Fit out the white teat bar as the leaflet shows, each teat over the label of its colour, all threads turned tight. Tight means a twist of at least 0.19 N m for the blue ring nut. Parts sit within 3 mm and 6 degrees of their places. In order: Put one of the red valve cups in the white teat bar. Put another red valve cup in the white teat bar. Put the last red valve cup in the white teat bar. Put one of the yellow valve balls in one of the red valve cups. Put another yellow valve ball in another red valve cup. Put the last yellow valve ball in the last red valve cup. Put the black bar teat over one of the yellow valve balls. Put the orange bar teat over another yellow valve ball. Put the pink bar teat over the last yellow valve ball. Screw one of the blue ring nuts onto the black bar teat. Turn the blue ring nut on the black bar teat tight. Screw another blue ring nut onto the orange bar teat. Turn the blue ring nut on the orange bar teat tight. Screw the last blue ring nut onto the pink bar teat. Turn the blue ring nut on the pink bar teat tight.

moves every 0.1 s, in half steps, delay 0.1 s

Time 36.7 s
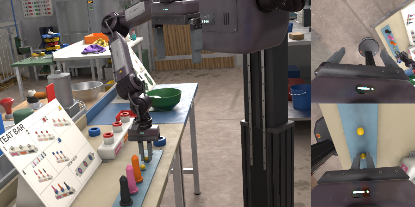C517 R476662599500600500402500519016e456541653 L507549479500600500437500577110e582469476

R504498500
R504496500
R503480502
R501462506
R495448526
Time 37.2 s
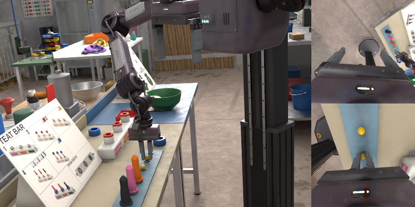C517 R476659599500600500402500519016e456539655 L507549479500600500437500577110e582469476

R488442552
R480454575
R476472592
R478480597
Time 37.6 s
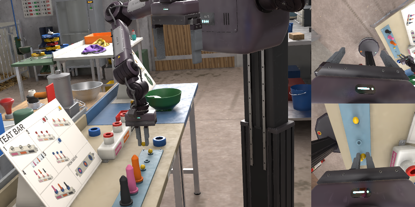C517 R473650609500600500402500519016e461530666 L507549479500600500437500577110e582469476

R475480598
R474480595
R474478595
R476478596e556458539
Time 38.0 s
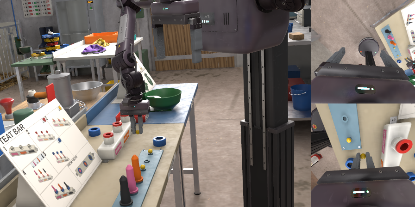C517 R466645634500600500402500519016e476514682 L507549479500600500437500577110e582469476

R476480596
R477480595
R475478598
R473478597
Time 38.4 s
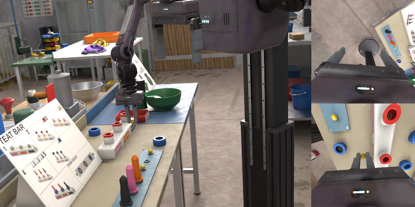C517 R461641652500600500402500519016e485508687 L507549479500600500437500577110e582469476

R476480596
R476480596e528482508
R475478594
R478480586
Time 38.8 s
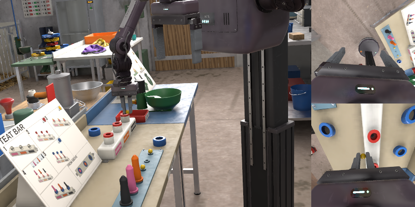C517 R454636677500600500402500519016e493502689 L507549479500600500437500577110e582470476

R482484576
R487494553
R493502533
R498506518
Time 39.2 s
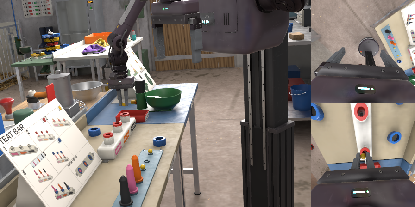C517 R450634691500600500402500519016e492501689 L507549479500600500437500577110e582469476

R502506508
hold
hold
hold
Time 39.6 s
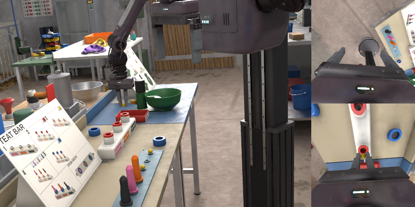C517 R450635693500600500402500519016e492502689 L507549479500600500437500577110e582470476

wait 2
R501512498
R501524498
R503530499
R503530499
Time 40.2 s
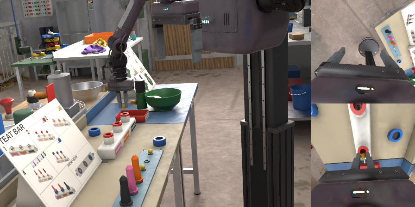C517 R450639693500600500402500519016e488505688 L507549479500600500437500577110e582469476

R503524499
R503516499
hold
hold
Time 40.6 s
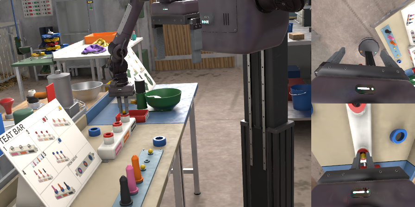C517 R449644693500600500402500519016e486507687 L507549479500600500437500577110e582470476

hold
R503500499500500500520
hold
hold
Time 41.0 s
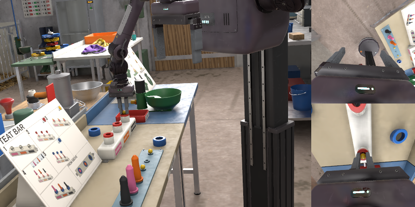C517 R449644693500600500402500519016e486507687 L507549479500600500437500577110e582469476

hold
hold
hold
R503486499
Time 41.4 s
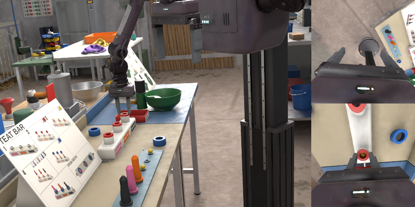C517 R449644693500600500402500519036e486507687 L507549479500600500437500577110e582469476

R504468498
R511460479
R524464449e531480511
R531478422e523488508
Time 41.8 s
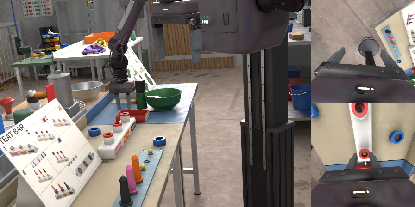C517 R452637687500600500402500519036e492502689 L507549479500600500437500577110e582469476

R536500407e503500502
R540514402e488512497
R538518401e482518495
R540518402
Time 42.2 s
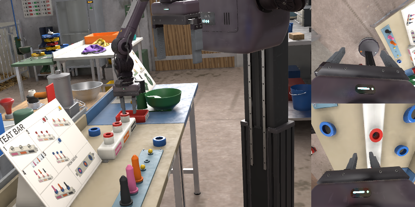C517 R459639666500600500402500519036e490504689 L507549479500600500437500577110e581470476

R540518402
R541518400
R540516402
R540516402
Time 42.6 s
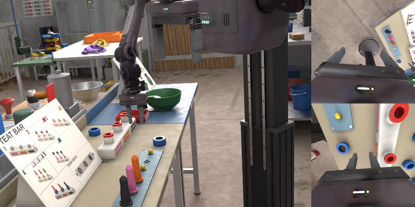C517 R467643647500600500402500519036e484509686 L507549479500600500437500577110e582470476

R540518402
R537516405
R536514411500498500500
R528516430
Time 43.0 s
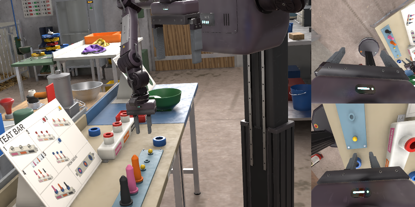C517 R475647623500600500402500519036e469522676 L507549479500600500437500577110e582470476

R520516454e462532456
R512514474
R505510489
R506508499
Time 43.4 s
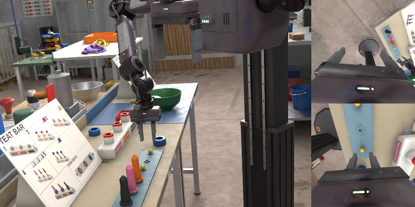C517 R478650616500600500402500518036e463527669 L507549479500600500437500577110e582469476

hold
hold
hold
R504512500
R506528502
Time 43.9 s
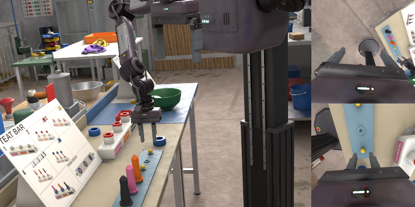C517 R478651616500600500402500518036e463528669 L507549479500600500437500577110e582469476

R505540503
R502542501
R502534501
R502522501
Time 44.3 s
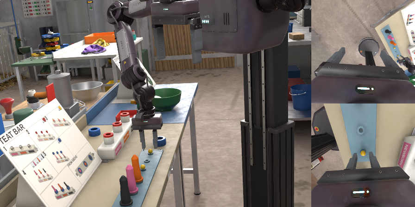C517 R479660616500600500402500518036e461533664 L507549479500600500437500577110e582469476

R504510500
R503502499
hold
hold
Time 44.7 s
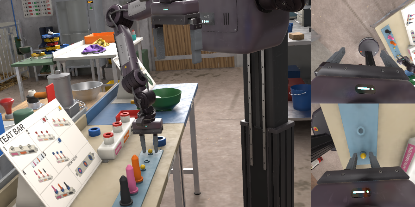C517 R479662617500600500402500518036e460534664 L507549479500600500437500577110e582469476

R503498499499500502475
hold
hold
hold
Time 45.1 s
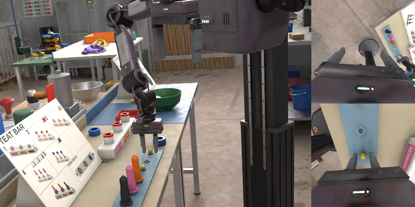C517 R479662616499600500402500518036e460534664 L507549479500600500437500577110e582469476

hold
hold
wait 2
R502496501
R502478501
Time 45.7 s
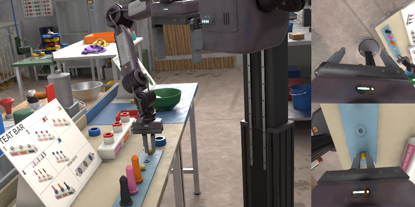C517 R479662616499600500402500518016e461534664 L507549479500600500437500577110e582469476

R498458503
R482442524
R467436548
R452444567
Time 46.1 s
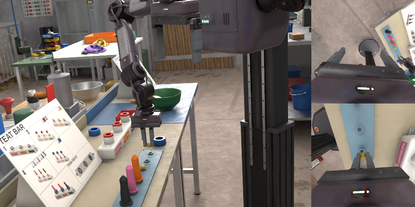C517 R476652620499600500402499518016e467524674 L507549479500600500437500577110e582469476

R443458577
R438464581
R438464581
R438464581e546468528
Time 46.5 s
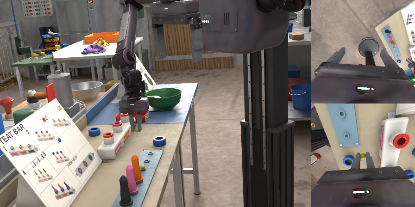C517 R464644635500600500402500518016e476515682 L507549479500600500437500577110e582469476

R439466580e541478522
R442468575e531486515 Le499494502
R449470567
R462482552
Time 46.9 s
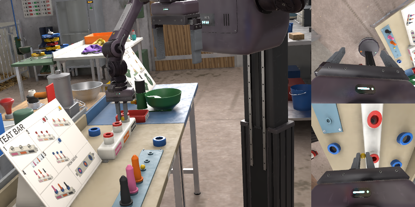C517 R449635654500600500402500518016e487508688 L507548479500600500437500577110e582469476

R476494534
R486500517
R496504507
R502504501
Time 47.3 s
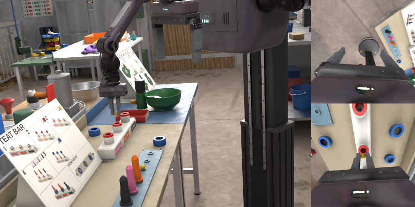C517 R444634661500600500402500518016e486508687 L507549479500600500437500577110e582469476

hold
hold
hold
hold
R503512499
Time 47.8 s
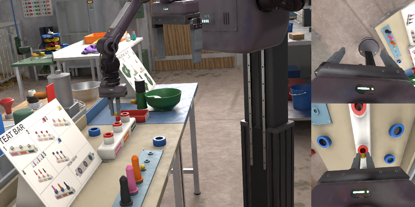C517 R444635661500600500402500518016e486508687 L507549479500600500437500577110e582469476

R504524500
R504530500
R503528499500500500500
R503524499
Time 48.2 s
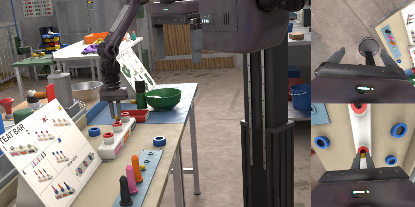C517 R444640661500600500402500518016e483510686 L507549479500600500437500577110e582469476

R503516499
R504506500
R504500498
hold
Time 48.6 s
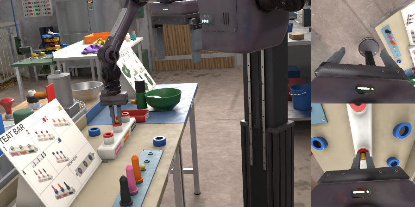C517 R444644661500600500402500518016e480512685 L507549479500600500437500577110e582469476

hold
R502498501500500500520
hold
R503498499
hold
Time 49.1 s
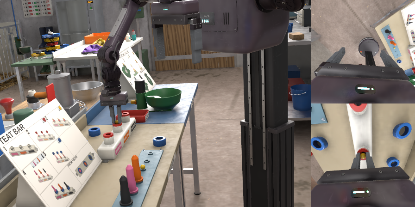C517 R444644661500600500402500518016e480512685 L507549479500600500437500577110e582469476

hold
hold
R503494499
R503478499
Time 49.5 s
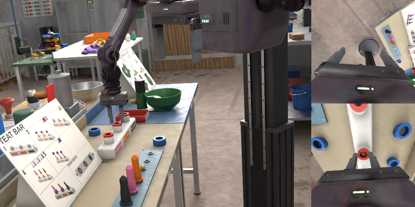C517 R444644661500600500402500518036e480512685 L507549479500600500437500577110e582469476

R505460492
R517460463
R528472430
R534492407
